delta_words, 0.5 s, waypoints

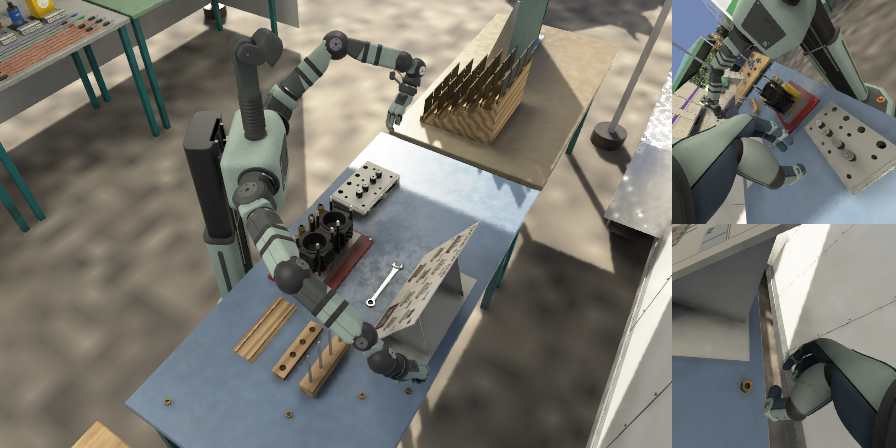R 184 1345 663, 0 100 0, 97 0 24, 16, tips 14 19 90, 14 58 91, 5 37 63, -8 34 55. L 187 1146 1523, -2 100 0, 54 1 84, 28, tips 13 -19 104, 19 -60 106, 5 -60 105, -8 -34 55. Base. Camera 1428, -1 74 68, 100 1 0

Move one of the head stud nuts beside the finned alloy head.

R down 51 tipaway 0 close 3t500502500i499500501m500499500r500500501 L right 0 tipaway 0t500500500i500500500m500500500r500500500 B500500500
